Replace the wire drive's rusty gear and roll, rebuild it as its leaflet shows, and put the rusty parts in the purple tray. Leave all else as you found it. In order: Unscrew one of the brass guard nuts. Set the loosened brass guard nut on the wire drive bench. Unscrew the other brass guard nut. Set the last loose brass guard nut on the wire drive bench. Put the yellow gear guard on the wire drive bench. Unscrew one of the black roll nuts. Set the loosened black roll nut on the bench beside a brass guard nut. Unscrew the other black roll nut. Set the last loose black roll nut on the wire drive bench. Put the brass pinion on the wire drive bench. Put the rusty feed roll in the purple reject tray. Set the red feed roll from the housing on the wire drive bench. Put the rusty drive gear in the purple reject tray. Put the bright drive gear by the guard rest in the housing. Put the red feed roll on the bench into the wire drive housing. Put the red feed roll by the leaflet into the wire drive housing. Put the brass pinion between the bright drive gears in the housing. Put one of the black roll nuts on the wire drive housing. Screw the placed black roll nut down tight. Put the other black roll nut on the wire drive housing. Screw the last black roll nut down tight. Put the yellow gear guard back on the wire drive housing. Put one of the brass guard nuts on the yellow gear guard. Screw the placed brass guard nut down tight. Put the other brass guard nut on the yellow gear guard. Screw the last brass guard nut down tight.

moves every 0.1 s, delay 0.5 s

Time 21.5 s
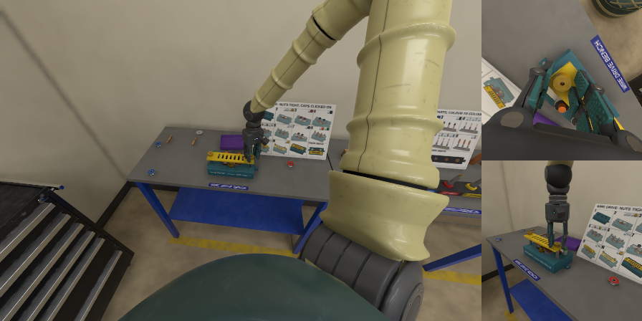C545 R513640405500600499403500476036e562483359 E465545

R500499499500553499500
R499500500500554499500e465496493
R499500500500553500500
R500500500501553500500
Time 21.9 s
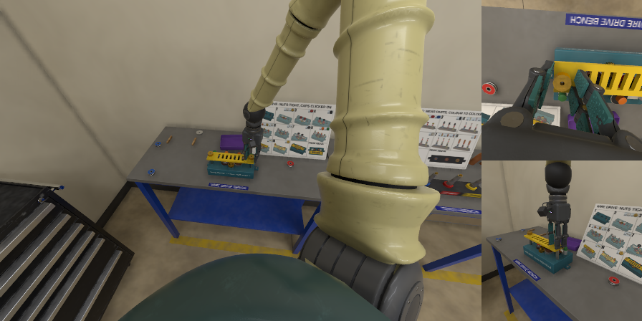C545 R513640405500600500416500554036e544477356 E465545

R501500499500553499500
R499500499500551499500e468501494
R499499500500532500500
R501500500500512500500
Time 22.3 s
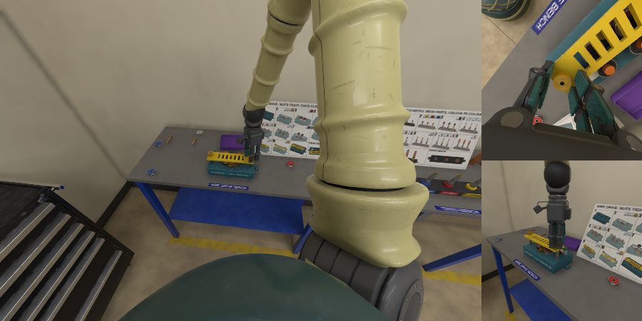C545 R513640405500600499482500598036e529475353 E465545

hold
hold
hold
hold
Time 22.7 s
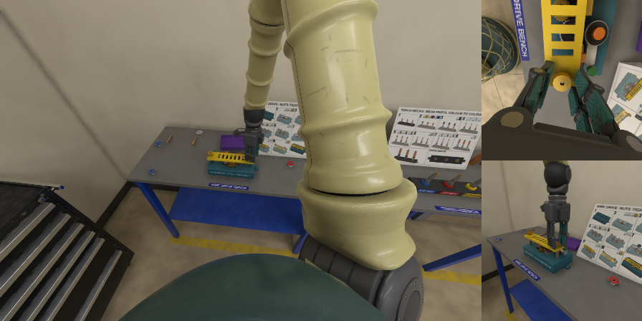C545 R513640405500600500548500588036e517476350 E465545

R500499499500502500482
R500499499500500500500
R500500500500480500500
R500500499500458500500
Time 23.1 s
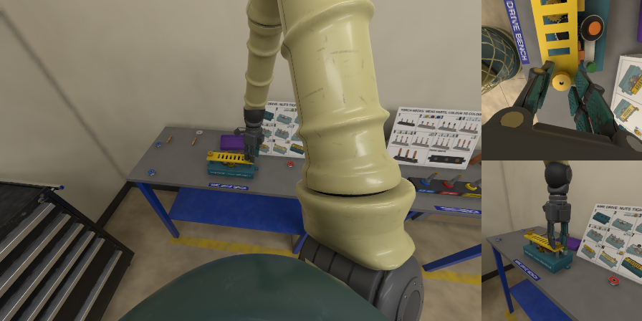C545 R513640405500600499549500587036e517476350 E465545

R500500499500447501500
R500500499499445501500
R500500499499444501500e540502509
R500500499499445501500
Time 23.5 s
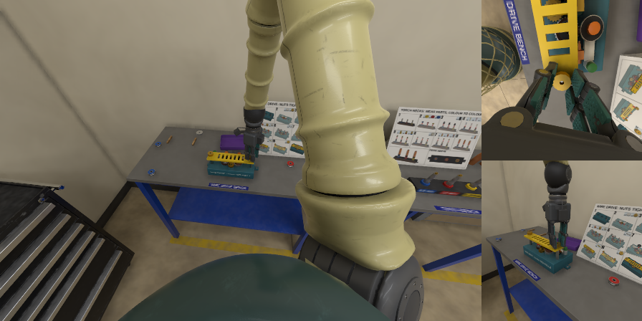C545 R513640405500600500540500592025e518476350 E465545

R500500499499445501500e543506509
R500500499499445501500
R500500499499446501500e545511510
R500500499499446500500
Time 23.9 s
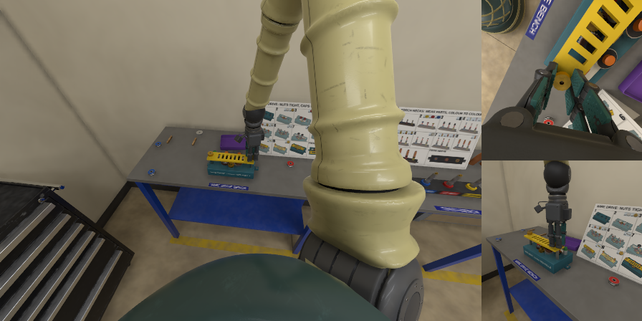C545 R513640405501600501461500592025e531476353 E465545

R500500499499446500500e548516510
R500500499499445501500
R501500499499445501500
R501500499499446501500
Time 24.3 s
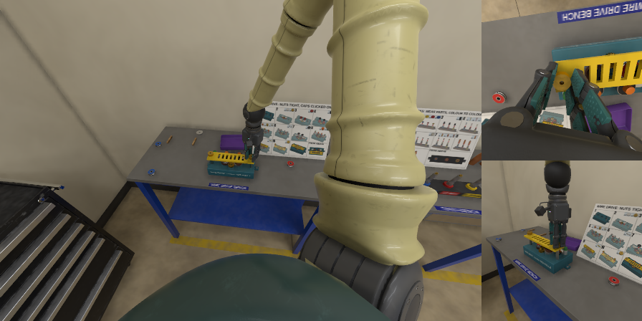C545 R513640405500600501406500534025e548478356 E465545

R500500499499446501500e547526508
R501499499499445501500
R501499499499445501500e542529507
R501499499499446500500
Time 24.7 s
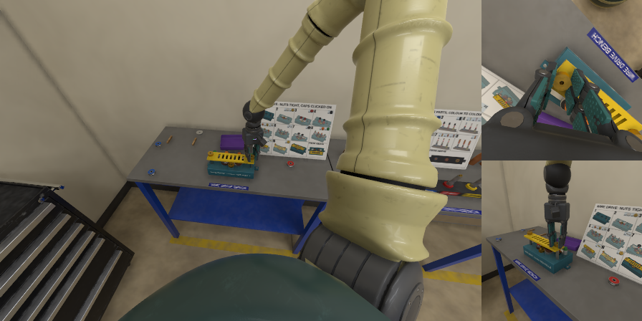C545 R512640405500600501412501453025e567485360 E465545

R501499500499446500500e533528506
R501499500499446500500
R501499500499446501500e527526504
R501500500499446500500e524526504
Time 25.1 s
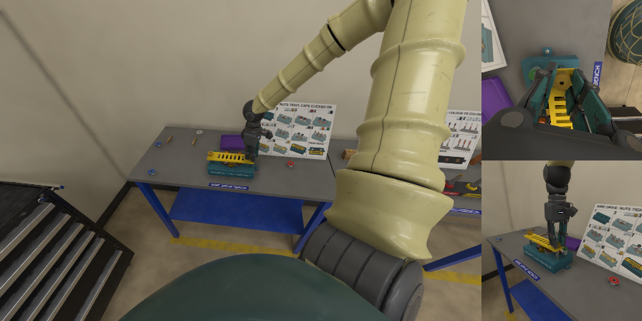C545 R513640405500600501474501403025e585496363 E465545

R501500500499447500500
R501500500499450500500e517518502
R500500500500467500500
hold
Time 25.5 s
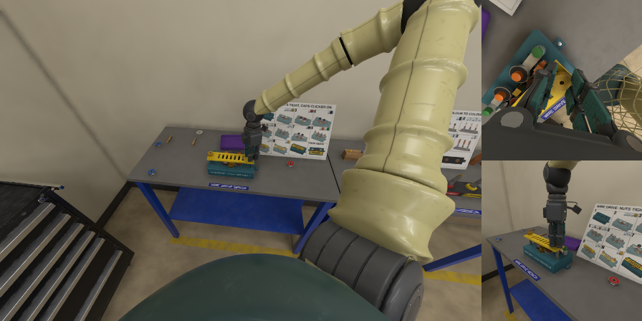C545 R513640405500600500553500415025e597507365 E465545

R500500500500498500500
hold
hold
R500500500500503500515
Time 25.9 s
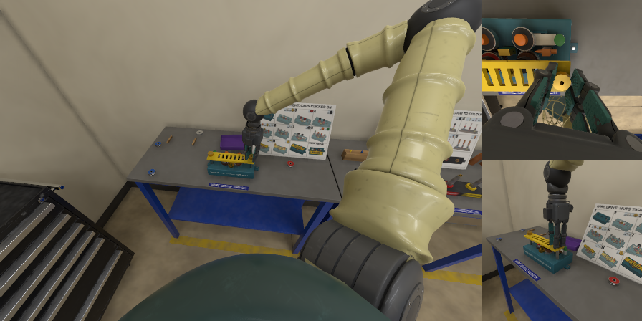C545 R513640405500600500595500467025e603514366 E465545

R500500500500508500511
R499499500500525500500e495493499
R500499499500543500500
R500499499500552500500e484481497
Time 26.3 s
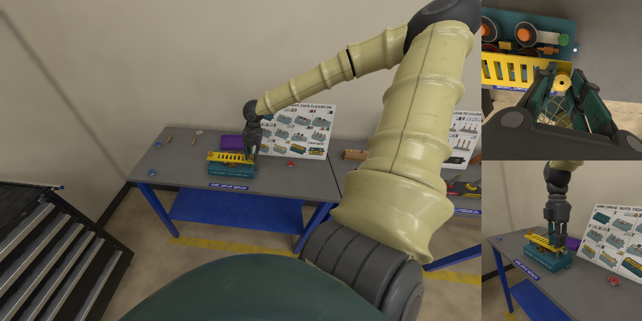C545 R513640405500600500595500470025e603514366 E465545

R500499499500554499500e481479497
R499499499500554499500e478478497
R499500500501555499500e476477496
R500500500501555499500
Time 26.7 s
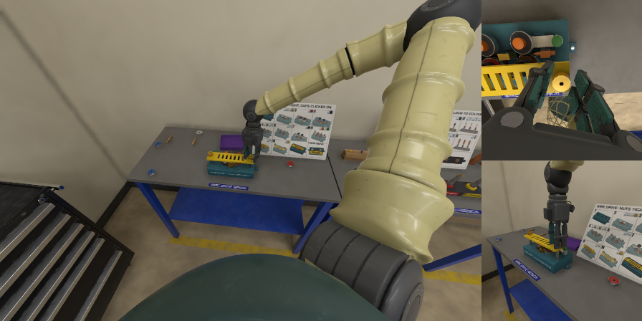C545 R513640405500600500578500438036e601511365 E465545

R500499499500554500500
R499499499500555500500e468475494
R500500499500555499500
R500500499500554499500e462477494
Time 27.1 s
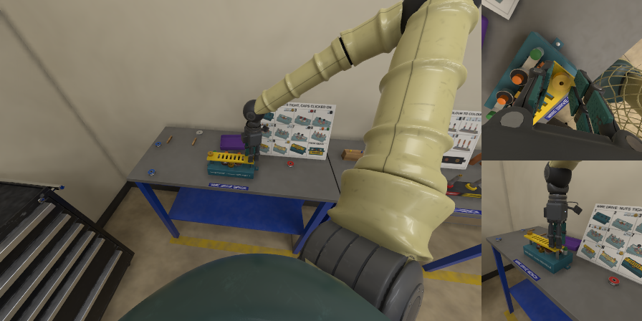C545 R513640405500600500507500400036e591501364 E465545

R499499500500554499500
R499499499501555500500e459479492
R500499500501555500500
R500499499500555499500
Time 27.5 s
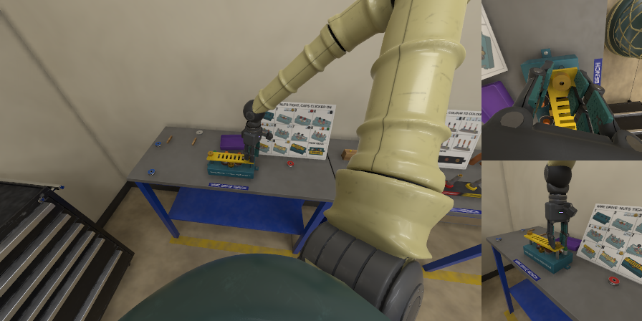C545 R513640405500600500432500427036e576490362 E465545

R500500500500554499500
R499500500500554500500e462491492
R500499500500554500500
R501499499500554499500e464494493
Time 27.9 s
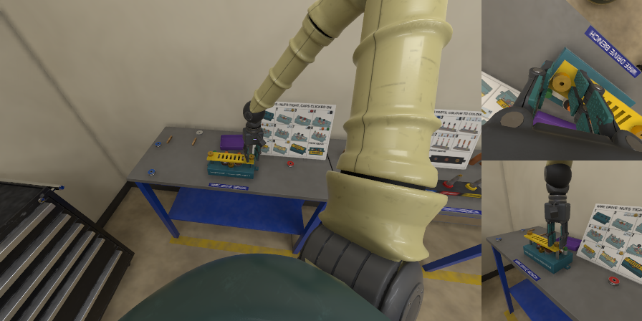C545 R513640405500600500400500501036e559482359 E465545

R499500499500554499500
R499500499500554499500
R499500500501554499500e466498492
R500500500501554499500
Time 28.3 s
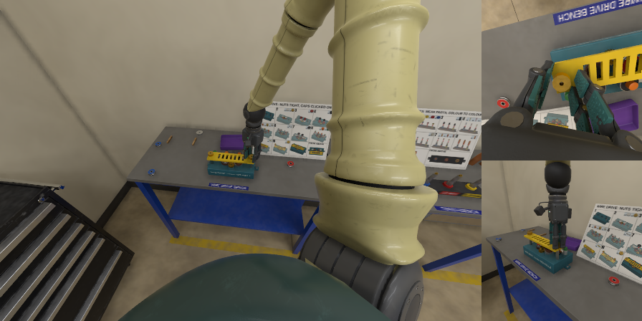C545 R513640405500600500433500574036e541477355 E465545

R501500499500554500500
R500499500500554500500
R499500500500552499482
R499500499500535499500
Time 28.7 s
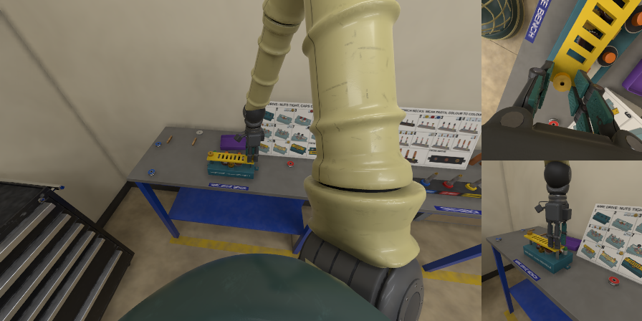C545 R513640405500600500509500600036e525475352 E465545

hold
R500500499500484501500e516497503
R500500499500458501500
R500499499500446501493
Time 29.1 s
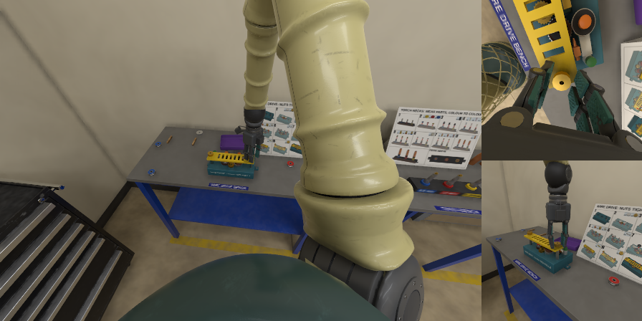C545 R513640405500600499579500562036e509477349 E465545

R500499499500444501504e540497509
R500499499499444501500
R500499499499443501500
R500499499499444501500e542503508
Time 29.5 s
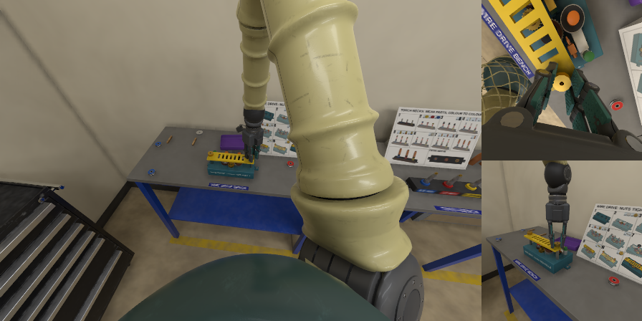C545 R513640405500600500567500574025e512476349 E465545

R500499499499445501500
R500499499499445501500
R500499499498444501500e545508510
R500499499498445501500e549511511
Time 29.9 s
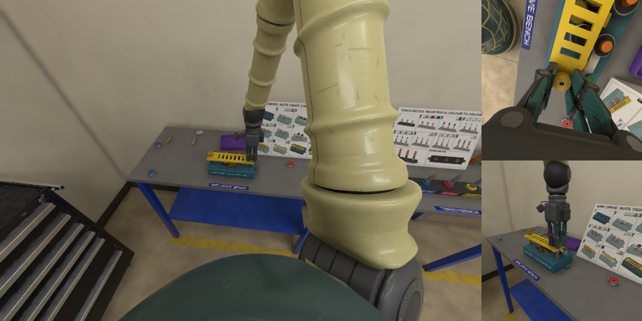C545 R513640405501600500489500599025e527475352 E465545

R500499499499445501500
R500499499499445501500e549516510
R500499499499445500500
R500499499499445501500e549522509
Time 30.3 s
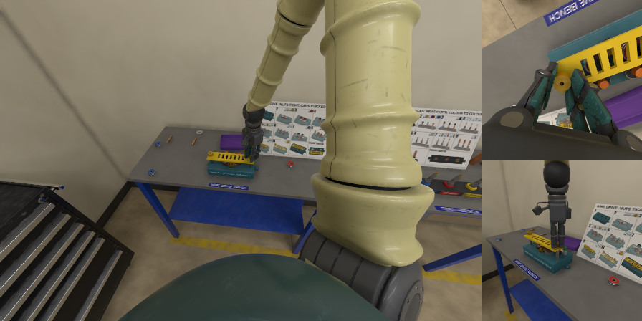C545 R513640405500600501419500558025e544477355 E465545

R500499499499444501500e551526509
R500499499499445501500
R500499499499445501500e544528508
R500499499499444501500
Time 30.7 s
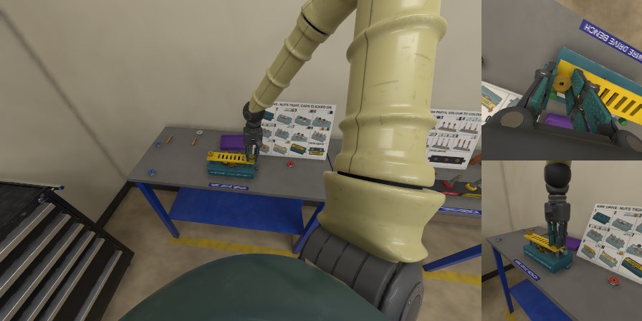C545 R513640405501600500402501479025e562483359 E465545

R500499499499445501500e538529506
R500499499499445501500
R500499500499445501500e530528504
R500499500499446501500
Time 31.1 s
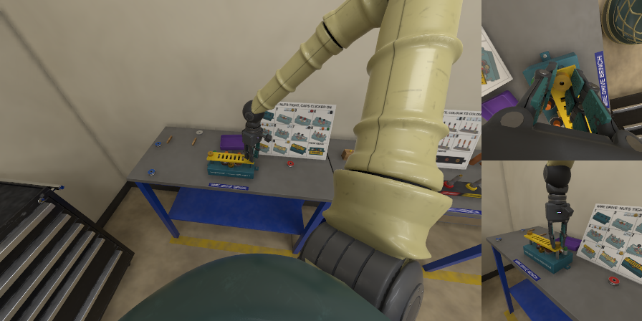C545 R513640405501600500450501413025e581493362 E465545

R500499500499447500500e523524503
R500499499499448500500
R500500499499448500500e517520503
R500499500500463500500
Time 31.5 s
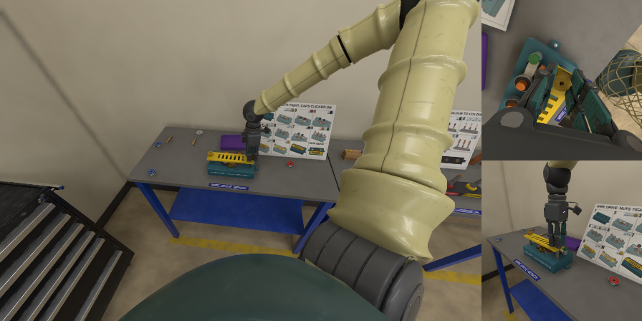C545 R513640405500600500531500405025e595505365 E465545

R500497500500484501500
R500497499
R500498499
hold
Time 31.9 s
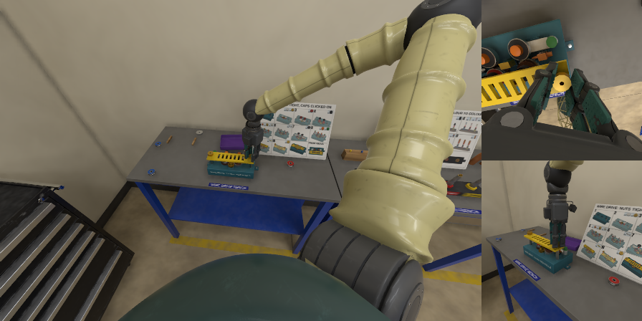C545 R513640405501600500590499456025e603514366 E465545

hold
R500493500
R500486500
R500485499
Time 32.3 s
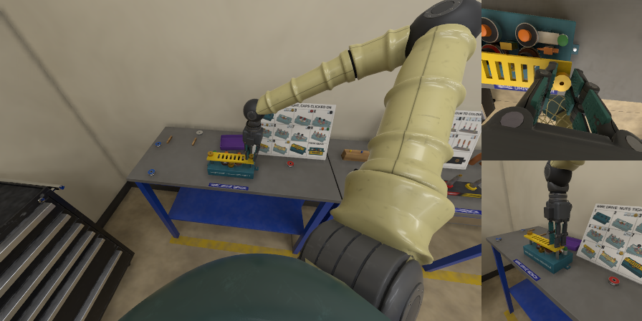C545 R513639405500600500595500469025e605516366 E465545

R499489498
R499494499
hold
hold
hold
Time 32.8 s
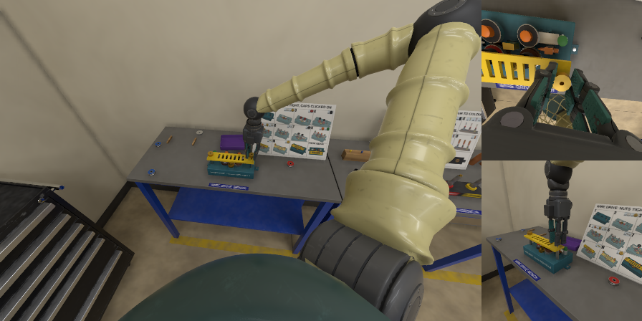C545 R513636405499600500595500469024e606514364 E465545

Re503503500
Re509514502
Re517525503
Re518530504
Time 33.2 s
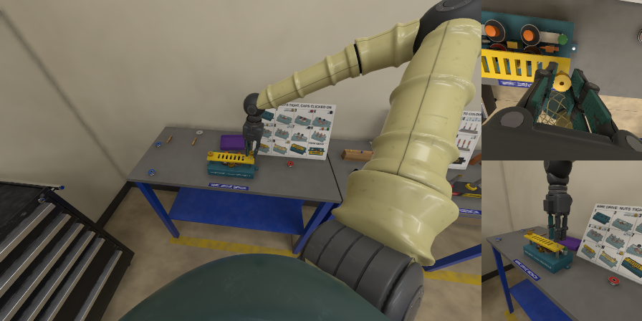C545 R513634405500600500595500469024e606513363 E465545

Re517531504
R499499500e514531504
Re514530503
Re512527502
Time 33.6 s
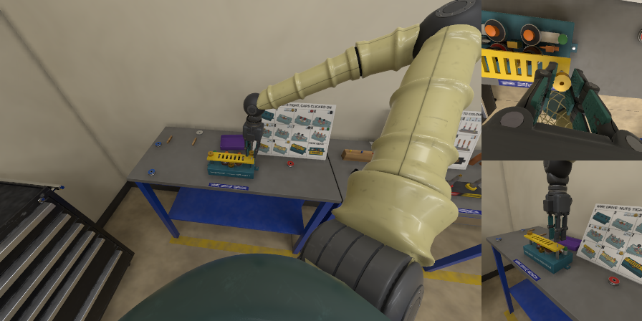C545 R513634405500600500595500468024e610519364 E465545

Re511527502
Re509527502
Re509524501
Re507523501
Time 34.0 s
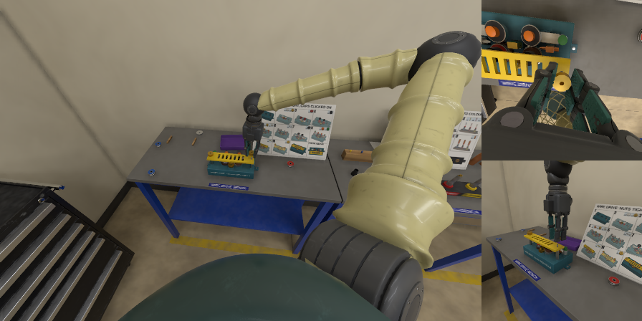C545 R513634405500600500595500468024e617532365 E465545

Re506521501
Re505519501
Re504518501
Re503517501
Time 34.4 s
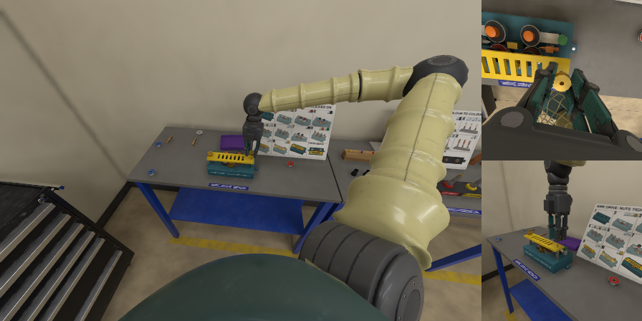C545 R513634405500600500595500468024e621543366 E465545

Re504516500
Re503515500
Re503514500
Re503513500
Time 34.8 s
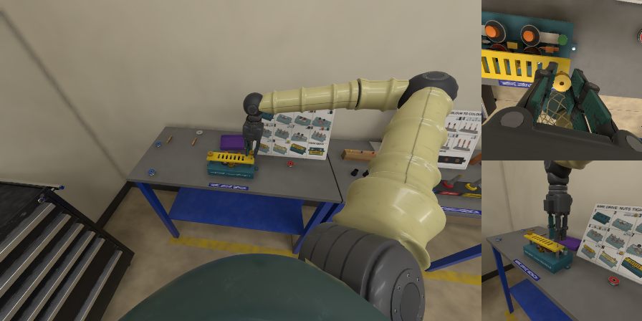C545 R513634405500600500595500468024e624552366 E465545

Re502512500
R499500499e500512501
Re502509500
hold
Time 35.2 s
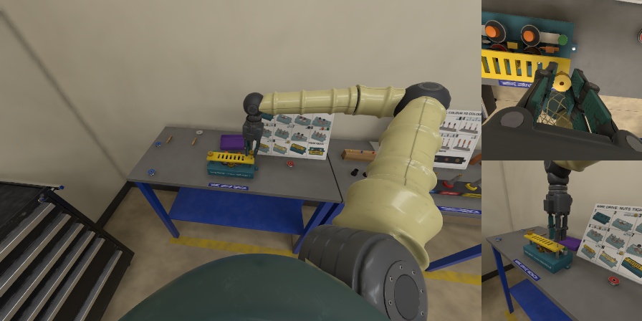C545 R513633405500600500595500468024e625558367 E465545

hold
hold
R506497499500509500500
R513496499500520499500
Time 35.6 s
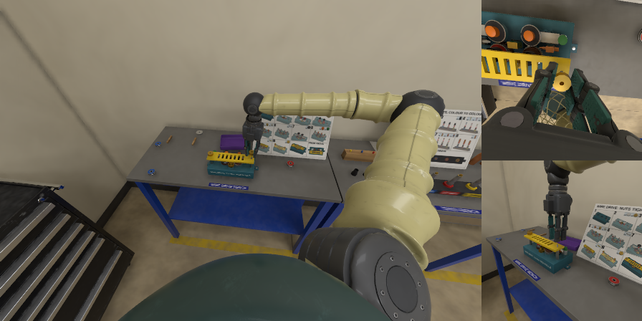C545 R513634405500600499595500468024e626563367 E465545

R521497498500532499500
R526500498500541500500
R528507498500545500500
R528513497500548499500
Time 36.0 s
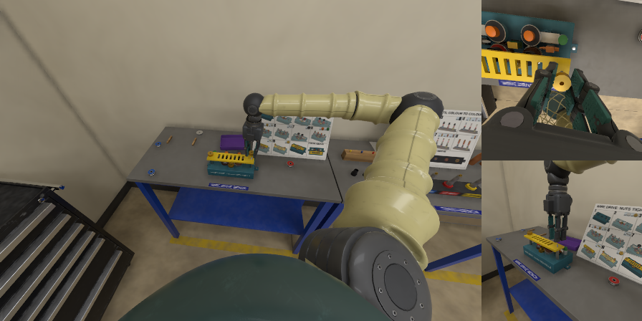C545 R514633405500600500593500464024e627564366 E465545

R524519498500549499500
R519523498500549499500
R515527498500549499500
R511529499501548499500
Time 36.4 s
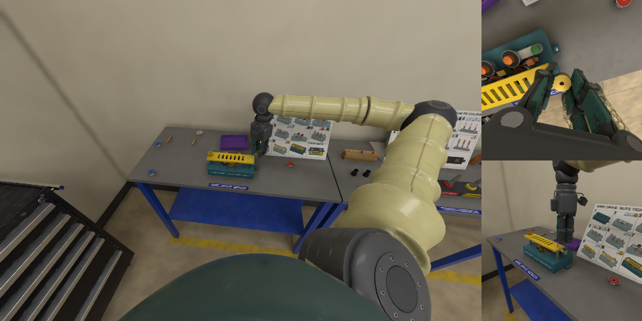C545 R524634404499600500559500419024e635568358 E465545

R507530499501548499500
R504530499500547500500
R502528499500539500500
R500526499500530500500
